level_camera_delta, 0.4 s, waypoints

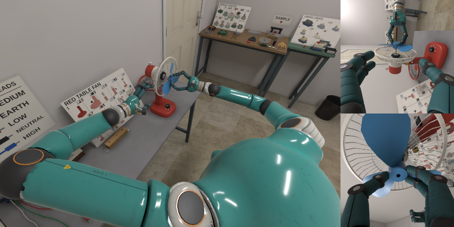R 33 522 791, -95 -7 32, -24 81 -53, 30, tips 0 -23 145, 12 24 146, -12 23 146. L -89 484 590, 56 18 81, -9 98 -16, 90, tips 0 54 146, 12 -53 147, -12 -53 147. Base. Camera 796, 2 71 70, 100 -2 0

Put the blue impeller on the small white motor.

R498500501500500500485t500514495i500487496m500490497 L500500500500500500501t500500500m500500500 B500500500
